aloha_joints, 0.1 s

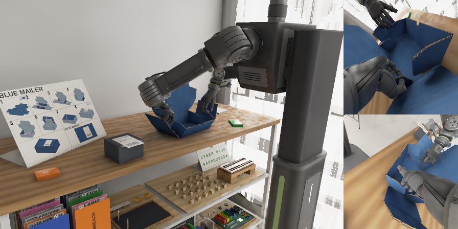R joints 58 44 -77 96 82 -65 -44, 464 -150 90, 0 -24 -97, 0 97 -24, 0, tips 54 81 67, 20 68 88, 4 70 92, -11 66 89, -26 58 77. L joints 47 38 -70 83 82 -47 -49, 513 112 38, 9 2 -100, -21 98 0, 0, tips 13 -32 91, 16 -43 91, 6 -38 50, -9 -36 46, -18 -35 42. Torso joints 797. Base. Camera -535 964 487, 74 -62 -27, -64 -77 2
[0.825, 0.667, -1.225, 1.450, 1.433, -0.816, -0.853, 0.00, 0.013, -0.032, 0.091, 0.016, -0.043, 0.091, 0.006, -0.038, 0.050, -0.009, -0.036, 0.046, -0.018, -0.035, 0.042, 1.012, 0.776, -1.353, 1.675, 1.437, -1.133, -0.763, 0.00, 0.054, 0.081, 0.067, 0.020, 0.068, 0.088, 0.004, 0.070, 0.092, -0.011, 0.066, 0.089, -0.026, 0.058, 0.077, 0.797, 0.000, 0.000, 0.000]

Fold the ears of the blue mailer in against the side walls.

[0.815, 0.650, -1.222, 1.399, 1.470, -0.821, -0.895, 0.00, 0.017, -0.051, 0.079, 0.020, -0.029, 0.080, 0.005, -0.037, 0.053, -0.009, -0.036, 0.047, -0.018, -0.035, 0.043, 1.011, 0.727, -1.351, 1.585, 1.448, -1.129, -0.812, 0.00, 0.054, 0.081, 0.067, 0.020, 0.068, 0.088, 0.004, 0.071, 0.093, -0.011, 0.067, 0.090, -0.026, 0.058, 0.077, 0.797, 0.000, 0.000, 0.000]
